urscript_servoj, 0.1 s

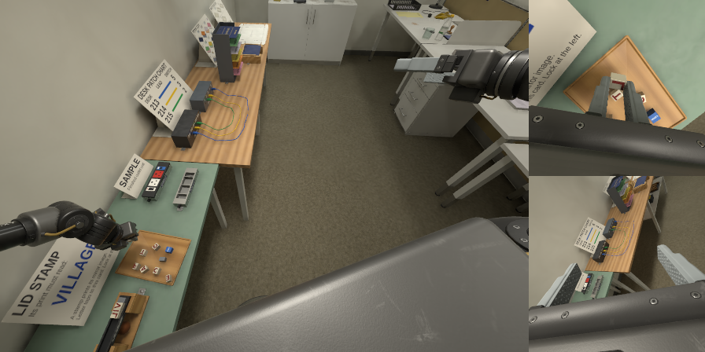R joints 58 118 -45 142 -25 -8 -40, 420 -453 639, 91 19 -36, 4 -93 -37, 110. L joints 71 41 -118 83 -40 -21 -41, 531 368 93, 23 6 -97, 15 -99 -2, 21. Torso joints 916. Camera 121 -23 844, 57 -19 -80, -32 -95 0
servoj([1.0149, 2.0629, -0.7914, 2.4804, -0.4311, -0.1458, -0.6999]) # right
rq_move(0) # right
servoj([1.2384, 0.7115, -2.0569, 1.4509, -0.7060, -0.3663, -0.7175]) # left
rq_move(206) # left
set_torso([0.916])

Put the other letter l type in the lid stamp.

servoj([1.0143, 2.0620, -0.7921, 2.4785, -0.4316, -0.1457, -0.7007]) # right
servoj([1.2538, 0.8645, -2.1130, 1.7899, -0.6109, -0.6923, -0.7986]) # left
rq_move(215) # left
